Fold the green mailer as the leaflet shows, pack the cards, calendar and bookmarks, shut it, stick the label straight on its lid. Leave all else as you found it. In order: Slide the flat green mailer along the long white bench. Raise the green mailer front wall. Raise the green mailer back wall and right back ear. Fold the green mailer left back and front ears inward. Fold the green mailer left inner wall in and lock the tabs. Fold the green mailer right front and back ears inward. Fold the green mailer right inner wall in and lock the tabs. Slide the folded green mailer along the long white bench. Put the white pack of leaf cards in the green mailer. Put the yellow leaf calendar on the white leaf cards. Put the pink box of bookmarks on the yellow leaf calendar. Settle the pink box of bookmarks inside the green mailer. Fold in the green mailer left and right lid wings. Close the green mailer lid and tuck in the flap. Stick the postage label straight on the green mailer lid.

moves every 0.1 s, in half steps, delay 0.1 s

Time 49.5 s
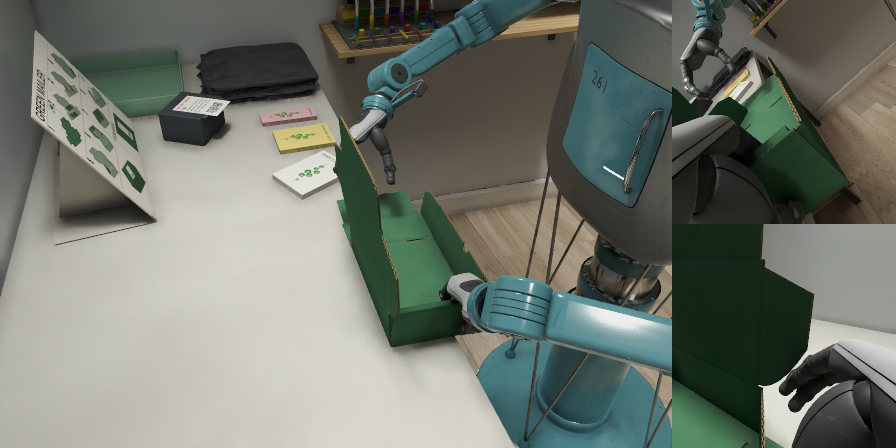C538 R514658479523575437416482448066t515507625i521591625m504583625e575617570 L546678408495599514531515406004t515459621i519441624m504439623e621636361

R512468483509454534500t500504500m500495500
R514468476507454532500t500504500m500495500
R517474457507456532500t500504500m500495500 Lt504482492m500509495
R521482428510458533500t500504500m500495500
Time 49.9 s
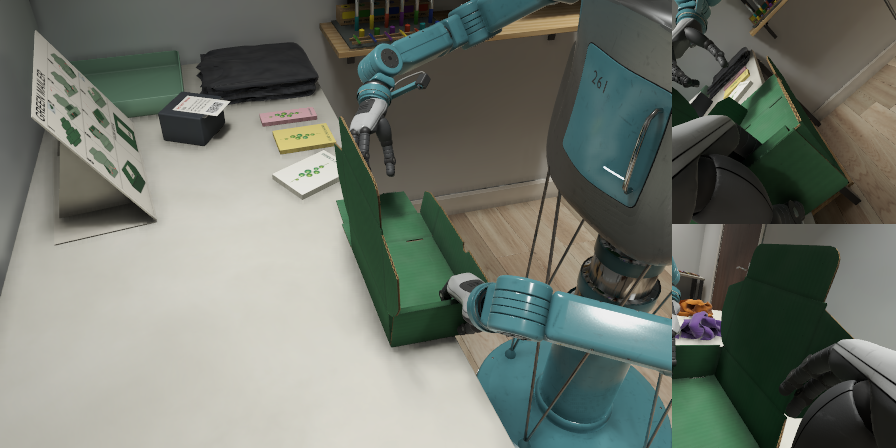C538 R517651475522583449444468423058t515511625i521591625m504577625e571617567 L546678408495599514531515406004t515459621i519441624m504439623e621636361

R522488404510460533500t500504500m500495500
R522494392510464530500t500504500m500495500
R523498386510468530500t500504500m500495500
R523498383509468528500t500504500m500495500
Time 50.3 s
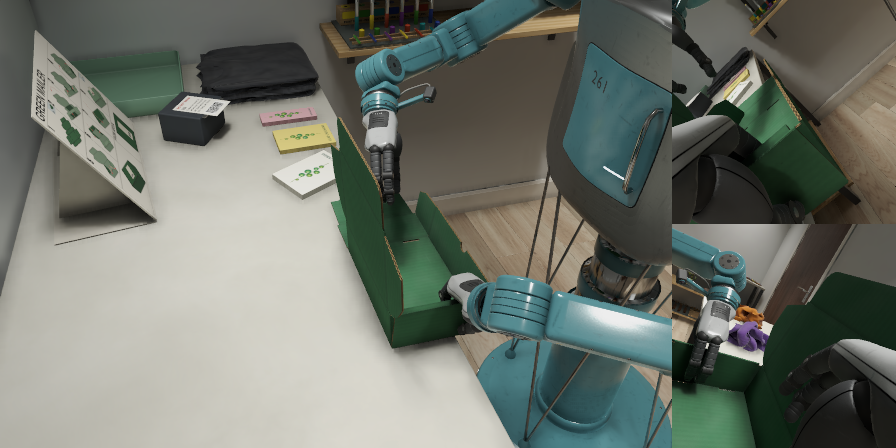C538 R521650455514591461476465409051t515516625i521591625m504571625e562621555 L546678408495599514531515406003t515459621i519441624m504439622e621636361

R523498383509468528500t500504500m500495500
R522498384511470527500t500504500m500495500
R520502386511472527500t500504500m500495500
R515506385511476524500t500504500m500495500
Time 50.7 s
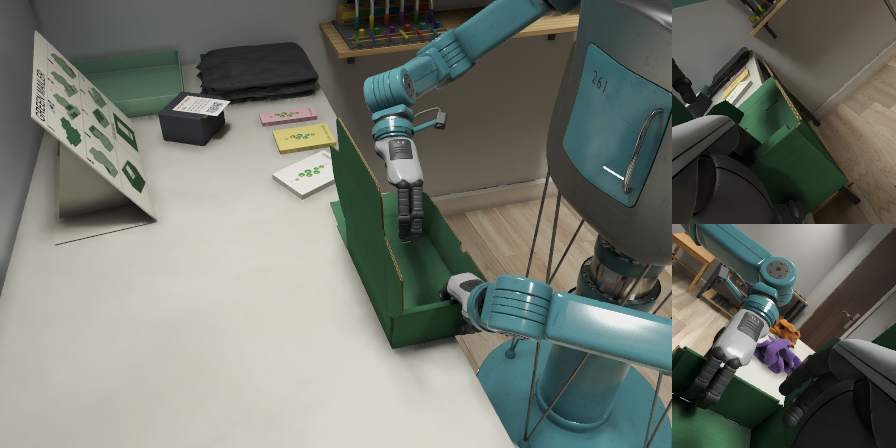C538 R526649431503595470505470405043t515520625i521591625m504565625e552623534 L546678408495599514531515406003t515459621i519441624m504440622e621636361

R507514385512482521500t500504500m500495500
R497524391513490517500t500504500m500495500e477474392
R491532413510498513500t500504500m500495500e487478411 Lt503483493m501509495
R491540449505502506500t499504500m500495500
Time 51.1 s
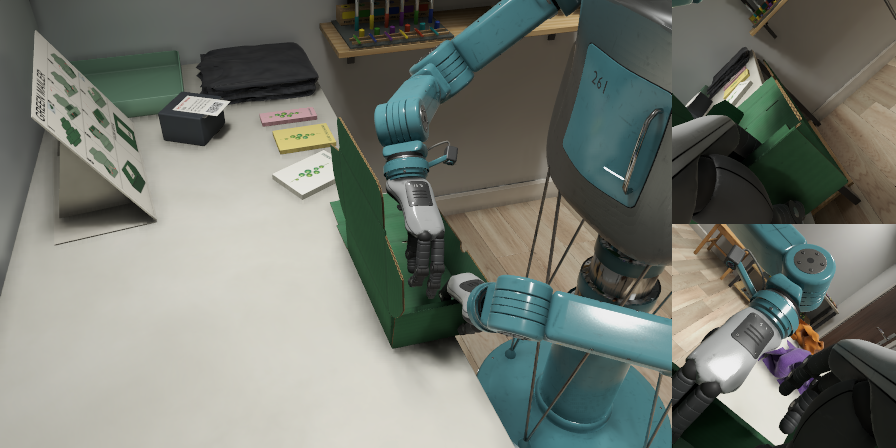C538 R527653408492597479520481404036t516525625i521591625m504559625e546620510 L546678408495599514531515406003t515459621i519441624m504440622e621636361

R496538478502502503500t499504500m500495500
R498522494t500505500m500495500
Rt500505500m500495500
Rt500504500
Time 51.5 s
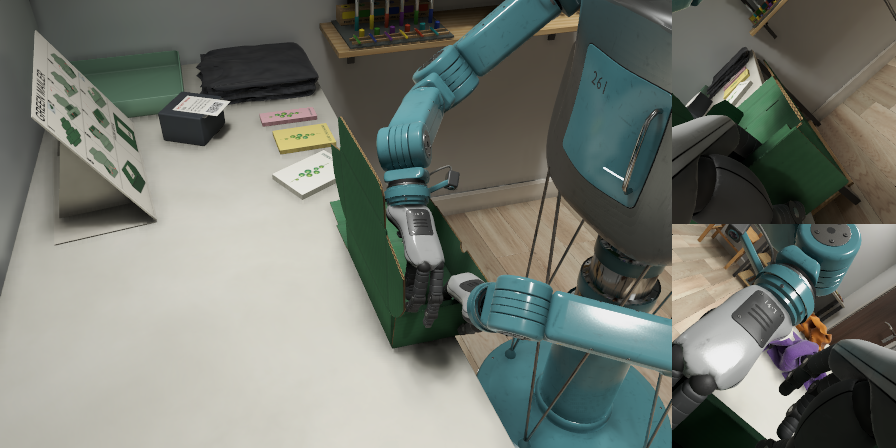C538 R526659403490598481520483403028t515530625i521592625m504553626e547619502 L546678408495599514531515406004t515459622i519441624m504440622e621636361

Rt500505500
Rt500504500
Rt500505500
Rt500505500 Lm500510494
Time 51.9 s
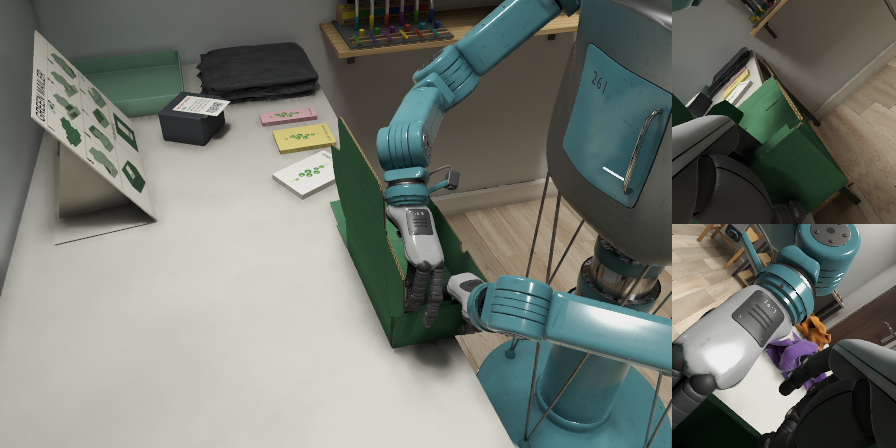C538 R526659403490598481519483403021t515535625i521592625m504550625e547619503 L546678408495599514531515406004t515459622i519441624m504440622e621636361

Rt500505500
Rt500505500
Rt500505500
Rt501513495i500489500m500496497
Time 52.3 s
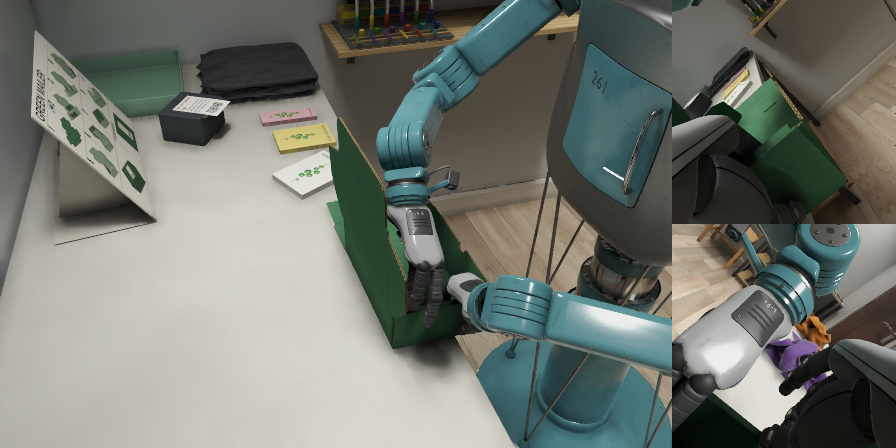C538 R526659403490598481519483403016t515540625i521592625m504550625e547620503 L546679408495599514531515406003t515459622i519441624m504440622e621636361

Rt500502500i500497501m500500499
Ri500494500m500501500
Rt499497501i500495500m500501501 Lt502484494i501516494
Ri500496499
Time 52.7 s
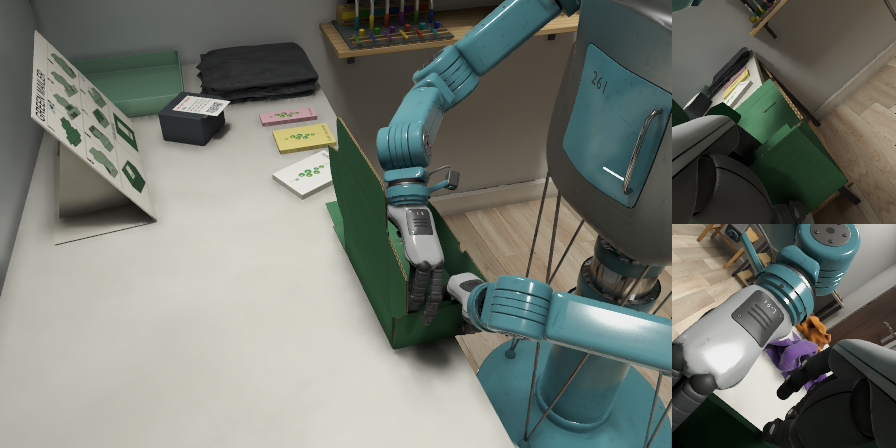C538 R526659403490598481519483403009t516544624i521585626m504551625e547620503 L546679408495599514531515406003t515459622i519441624m504440622e621636361

Ri500495500
Ri500495500
hold
Ri500495500
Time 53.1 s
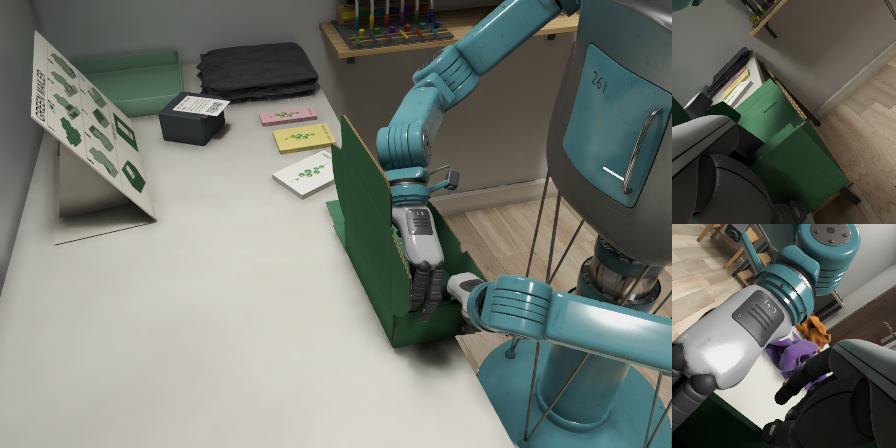C538 R526659403490598481519483403006t516544624i521578625m504551625e547620503 L546678408495599514531515406004t516459622i521441624m504440622e621636361

Ri500495500
Ri500495500
Ri500495500
Rt499498500i500495500
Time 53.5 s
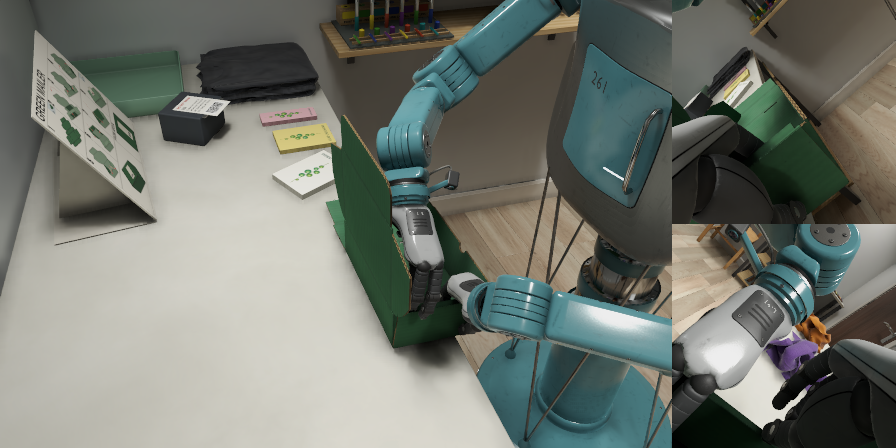C538 R526659403490598481519483403003t516544624i521573625m504551625e547620503 L546678408495599514531515406004t516459622i521441624m504440622e621636361

Rt499489500i500489500m500512501
Rt499486500i500493500m500511500
Rm500511500
hold
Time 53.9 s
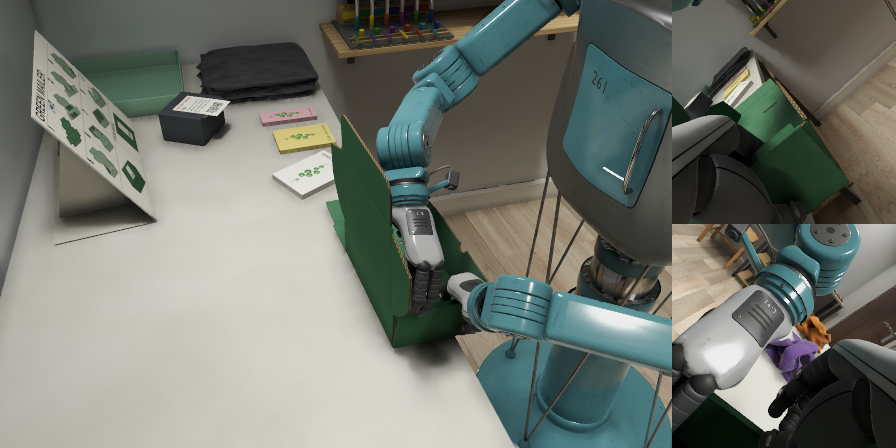C538 R526659403490598481519483403013t515534624i521564625m504560626e547620503 L546678408495599514531515406004t516459622i521441624m504440622e621636361

hold
hold
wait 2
R497500500500494500500t500503500i500496500m500495500
R496500501500490500500t500504500i500495500m500494500
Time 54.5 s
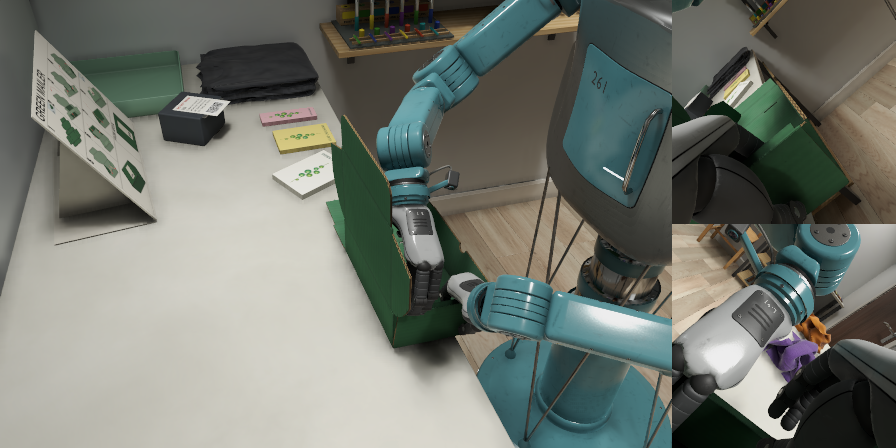C538 R526659403490598481519483403019t515530624i521563625m504563626e547620503 L546678408495599514531515406004t516459622i521441624m504440622e621636361

Rt500504500
Rt500504500i500495500m500494499
Rt500503500i500495500m500494499
Rt500503500i500495500m500495500
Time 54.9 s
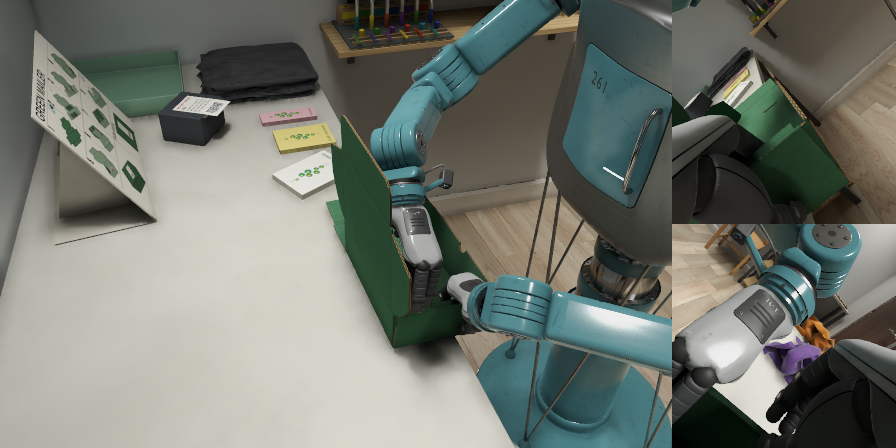C538 R525659403490598480523483404009t515534624i521558625m504557625e546619502 L546678408495599514531515406004t516459622i521441624m504440622e621636361

R499506498t500504500i500494500m500496500
R499514498t500504500 Li499515494m501510494
R500518500t500504500m500498500
R500516503t500504500
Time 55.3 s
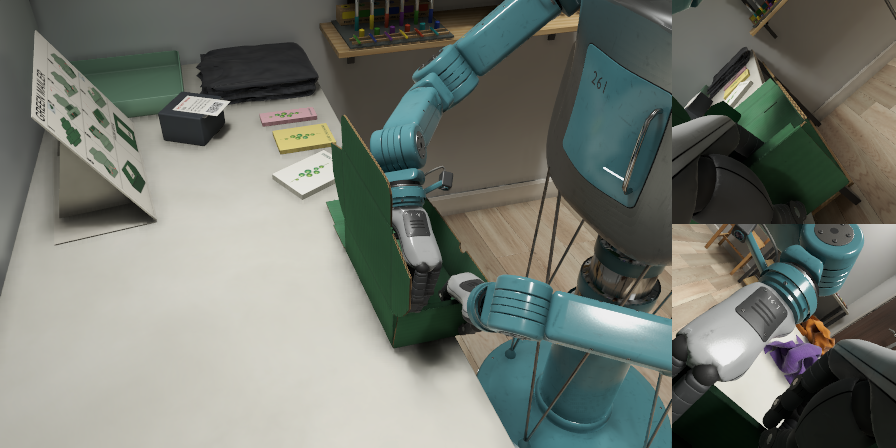C538 R525660403490598480524483404000t515538624i521552626m504551625e546619502 L546678408495599514531515406004t516459622i522441624m504440622e621636361

R499518506t500504500
R499522508t501506498i500494498m500498499
R497528510i500493498
R497536512t501506497m500496499 L503508498502500499500
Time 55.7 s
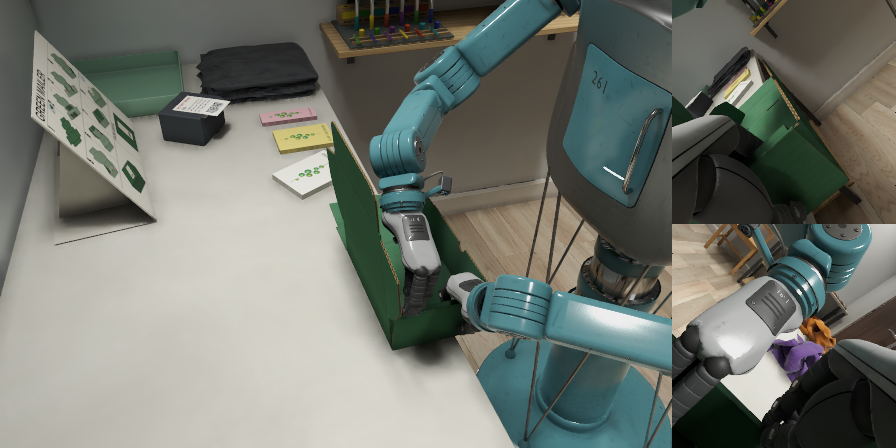C538 R525662403490597479524482405000t515540625i521551626m504551625e547620502 L545678408495599514531515406004t516459622i522441624m504440622e621636361

R497540515t501506498
R497544515i499494498
R495544516506500498500
Lt501488495i499512495m500509495
